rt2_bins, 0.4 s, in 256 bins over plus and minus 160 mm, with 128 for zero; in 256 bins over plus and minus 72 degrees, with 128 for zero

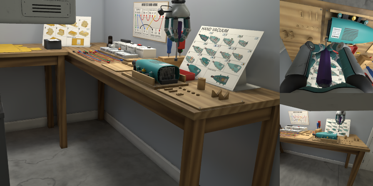R 690 149 1071, 7 2 -100, 71 70 6, 19, tips 0 -19 146, 15 -6 145, 9 13 145, -12 13 145, -19 -5 145. Base. Camera -69 -916 1179, 46 84 -27, 88 -47 4

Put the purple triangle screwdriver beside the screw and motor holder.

0 145 105 123 127 127 155 248 128 128 128 128 128 129 129 129 128 128 128 128 128 128 128 128 128 128
